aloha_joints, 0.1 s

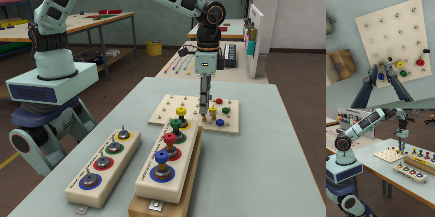R joints 36 55 55 85 -47 66 29, 594 -25 931, -1 0 -100, 2 100 0, 24. Torso joints 368. Base. Camera 661 -720 1277, -26 85 -46, 96 27 -3
[0.624, 0.956, 0.959, 1.475, -0.820, 1.155, 0.504, 0.17, 0.368, 0.000, 0.000, 0.000]

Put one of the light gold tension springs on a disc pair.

[0.622, 0.965, 0.947, 1.488, -0.831, 1.126, 0.511, 0.17, 0.368, 0.000, 0.000, 0.000]
